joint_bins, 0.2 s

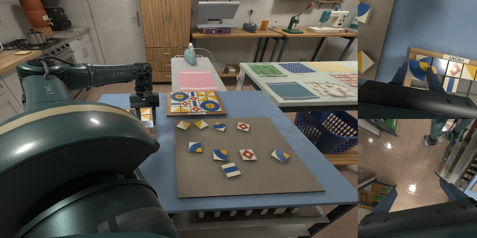R joints 13 116 14 116 -55 101 -150, 300 -376 1241, 0 0 -100, 0 100 0, 110. L joints 82 98 -96 83 -76 88 -135, 276 582 972, -14 -24 -96, -88 48 1, 47. Torso joints 465. Base. Head 55 38. Camera 79 71 1405, 45 65 -61, 82 -57 0

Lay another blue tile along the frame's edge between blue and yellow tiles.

128 128 128 128 128 128 128 255 124 121 126 104 131 126 113 87 128 128 128 128 128 128
